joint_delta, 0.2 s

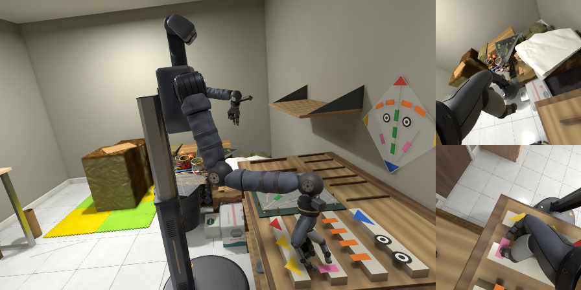R joints 8 11 41 81 -15 -94 158, 343 -589 904, 39 -42 -82, -86 16 -49, 16, tips 15 25 125, 15 68 125, 7 44 74, -10 41 66, -22 39 59. L joints 69 77 -84 122 53 -108 134, 401 439 1143, 0 0 -100, 0 -100 0, 33, tips 15 -23 125, 24 -71 126, 6 -71 125, -10 -40 66, -21 -39 59. Torso joints 921. Base. Camera 19 -1043 1427, 15 95 -27, 98 -18 -11

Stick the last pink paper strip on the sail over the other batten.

R508503495468496523512499t500500500i500501500m500500500r500500500l500500499 L500499500499500499500501t500500500i500500500m500500500r500500500l500500500 B500500500
